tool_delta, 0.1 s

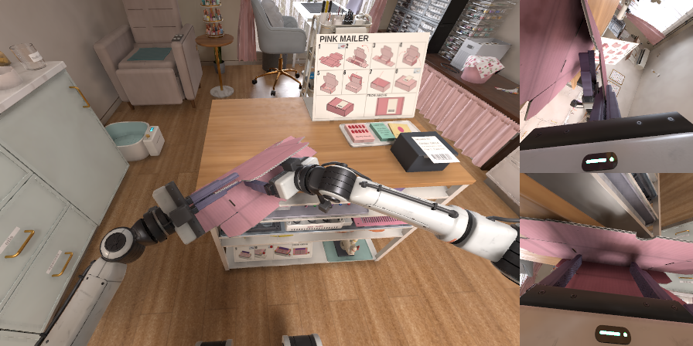R 11 463 424, -55 55 63, -75 0 -66, 116. L -62 380 322, 79 -7 60, -43 -76 48, 2. Base. Head -3 48. Camera 1182, 0 74 67, 100 0 0

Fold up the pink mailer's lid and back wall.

R505500502500501501500 L501499500500500498498 B500500500
